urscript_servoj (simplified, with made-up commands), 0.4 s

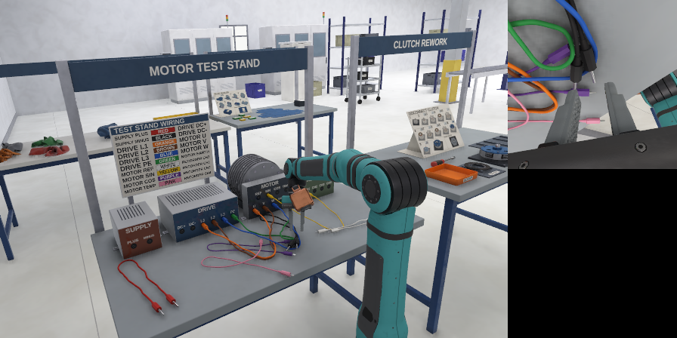R joints 12 -6 114 10 93 -155, 501 -57 76, -32 25 -91, -62 -78 0, 29. Base. Camera -438 643 735, 82 -46 -33, -51 -86 -5
servoj([0.2179, -0.0976, 1.9959, 0.1799, 1.6195, -2.7138])
rq_move(188)
set_base([0.000, 0.000, 0.0000])

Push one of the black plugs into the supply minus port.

servoj([0.1854, -0.1417, 2.0951, 0.1919, 1.5608, -2.6944])
rq_move(223)
